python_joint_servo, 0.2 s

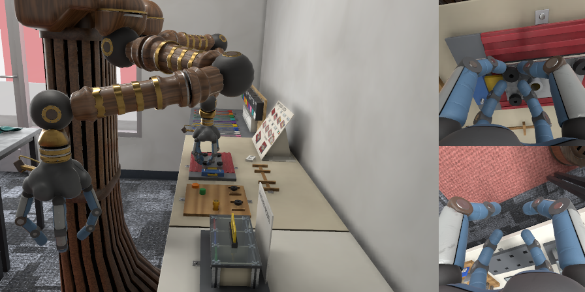R joints 37 87 103 122 100 81 0, 48 -721 198, 0 0 -100, 94 34 0, 60, tips 0 -40 179, 40 0 179, 0 40 179, -40 0 179. L joints 48 95 -140 139 -129 56 -130, 369 228 59, 0 1 -100, -62 79 1, 35, tips 0 27 178, 27 0 178, 0 -28 178, -29 0 178. Torso joints 462. Base. Camera 349 -1459 644, 5 96 -29, 100 -3 5
right.servo_j([0.649, 1.513, 1.797, 2.125, 1.742, 1.415, -0.003])
right.gripper.move(0.060)
right.move_thumb(0.000, -0.040, 0.179)
right.move_index(0.040, 0.000, 0.179)
right.move_middle(0.000, 0.040, 0.179)
right.move_ring(-0.040, 0.000, 0.179)
left.servo_j([0.830, 1.653, -2.443, 2.430, -2.255, 0.982, -2.266])
left.gripper.move(0.035)
left.move_thumb(0.000, 0.027, 0.178)
left.move_index(0.027, 0.000, 0.178)
left.move_middle(0.000, -0.028, 0.178)
left.move_ring(-0.029, 0.000, 0.178)
torso.move(0.462)
base.move(0.000, 0.000, 0.000)

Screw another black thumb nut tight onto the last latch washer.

right.servo_j([0.649, 1.514, 1.795, 2.124, 1.740, 1.416, -0.002])
right.move_thumb(0.000, -0.039, 0.179)
left.servo_j([0.943, 1.552, -2.371, 2.435, -2.251, 1.107, -1.911])
left.gripper.move(0.038)
left.move_thumb(0.000, 0.029, 0.179)
left.move_index(0.029, 0.000, 0.179)
left.move_middle(0.000, -0.029, 0.179)
left.move_ring(-0.029, 0.000, 0.179)
torso.move(0.461)
